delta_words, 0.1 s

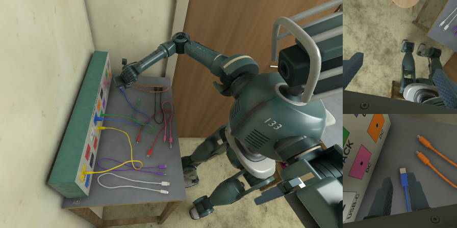R -184 671 745, -34 79 51, 83 0 56, 24. L 229 296 14, 0 100 0, -34 0 94, 110. Base. Camera 740, 12 76 63, 99 -15 0

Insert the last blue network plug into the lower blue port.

R right 1 down 20 away 3 cw 1 L right 0 B500500500
